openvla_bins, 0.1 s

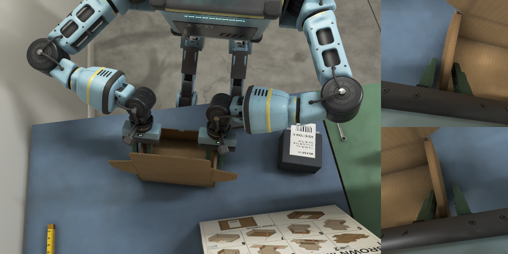R -153 91 1121, -6 77 64, -99 -11 4, 30. L 77 111 1105, -3 77 64, -99 -10 7, 30. Base. Camera 1098, -3 -39 -92

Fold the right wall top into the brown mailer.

127 123 117 128 128 128 70 128 123 118 128 128 128 70 128 128 128
